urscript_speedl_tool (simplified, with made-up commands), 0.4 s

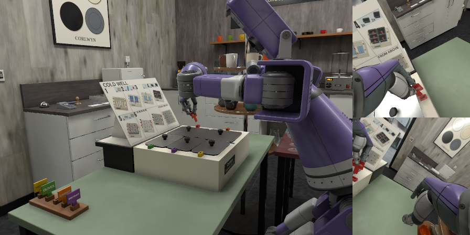R 290 183 1443, -14 99 10, -79 -17 58, 32, tips 16 15 124, 15 80 125, 6 44 75, -10 40 66. L 80 230 1296, 28 96 3, 86 -24 -46, 0, tips 15 -38 124, 25 -51 126, 6 -54 125, -10 -43 56. Base. Camera 426, 0 19 98, 100 2 0

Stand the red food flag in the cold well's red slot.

right: speedl(in_tool([0.000, 0.000, 0.000, 0.00, 0.00, 0.00]), a=5)
right: rq_move(170)
right: set_thumb([0.000, 0.000, 0.000])
right: set_index([0.000, 0.000, 0.000])
right: set_middle([0.000, 0.000, 0.000])
right: set_ring([0.000, 0.000, 0.000])
left: speedl(in_tool([0.004, -0.001, 0.003, -0.02, 0.01, 0.00]), a=5)
left: rq_move(255)
left: set_thumb([0.000, 0.000, 0.000])
left: set_index([0.000, 0.000, 0.000])
left: set_middle([0.000, 0.000, 0.000])
left: set_ring([0.000, 0.000, 0.000])
set_base([0.000, 0.000, 0.000])
